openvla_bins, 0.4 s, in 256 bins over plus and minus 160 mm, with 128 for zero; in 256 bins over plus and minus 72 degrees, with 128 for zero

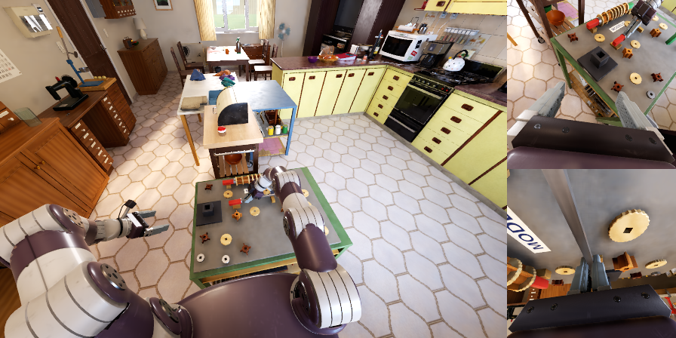R -39 179 986, -56 66 50, 23 71 -67, 9. L -408 221 727, 44 10 89, 78 44 -44, 94. Base. Camera 878, 0 -71 -71

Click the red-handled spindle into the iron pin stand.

107 104 95 151 98 111 0 128 128 128 128 128 128 255 128 128 128
